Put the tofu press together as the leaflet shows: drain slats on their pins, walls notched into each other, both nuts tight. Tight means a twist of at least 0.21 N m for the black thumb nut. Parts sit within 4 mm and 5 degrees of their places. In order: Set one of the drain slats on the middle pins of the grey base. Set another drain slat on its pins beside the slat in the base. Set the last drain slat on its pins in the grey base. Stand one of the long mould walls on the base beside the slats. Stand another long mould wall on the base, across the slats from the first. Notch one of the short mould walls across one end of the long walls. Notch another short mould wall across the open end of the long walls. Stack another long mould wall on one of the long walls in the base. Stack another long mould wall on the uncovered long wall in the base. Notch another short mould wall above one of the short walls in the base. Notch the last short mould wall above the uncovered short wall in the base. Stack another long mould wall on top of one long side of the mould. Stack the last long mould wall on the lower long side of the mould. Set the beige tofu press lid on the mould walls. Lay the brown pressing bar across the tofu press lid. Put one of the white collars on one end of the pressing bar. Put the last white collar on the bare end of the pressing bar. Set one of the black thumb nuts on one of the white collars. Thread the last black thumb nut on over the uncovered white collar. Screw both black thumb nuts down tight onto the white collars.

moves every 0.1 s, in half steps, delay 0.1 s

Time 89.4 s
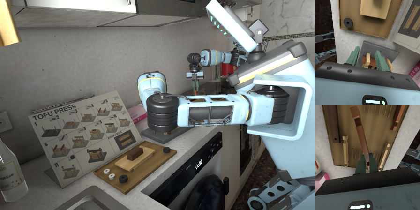C517 R558578564501600500596499471011e634533582 L491589458501600501426500567046e500547384

R444466397499458501500 L424500405497490500500
R444468400499458499500 L425500407497492500500
R444468400499458499500e417472458 L431500415499494501500
R444466400499458501500e421468451 L442500427500494500500
R444464400500458503500 L460500449500496500500
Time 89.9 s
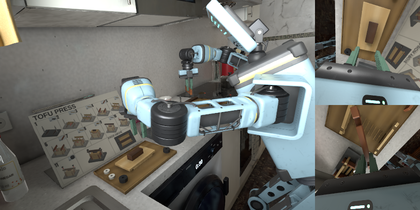C517 R542568534501600500599499515011e608523570 L469589433501600500421500561046e504548364

R443466399499458501500 L476500470
R442472397500458500500 L488500487
R443486396500458500500e423488427
R451528411500460500500e434506439
R463572433499464501500
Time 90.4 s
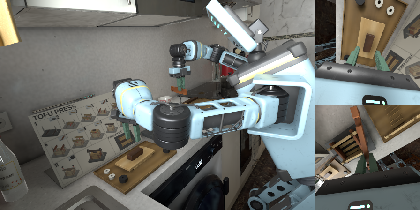C517 R526564507501600501586498551011e587520552 L466589428501600500421500561046e504549362

R480596466499468501500
R492596491499474501500
R500572500499484501500
R503546500
R500520500
